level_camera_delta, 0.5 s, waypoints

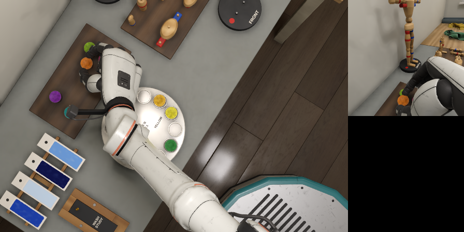R -218 1291 216, -56 79 24, 35 -3 94, 11, tips 21 44 177, 22 90 178, 9 63 91, -14 58 82, -31 59 74. Base. Camera 1357, 0 100 7, 100 0 0

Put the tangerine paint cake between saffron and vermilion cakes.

R598500445499504499489t501507498i501492498m500500498r500502498l500500499
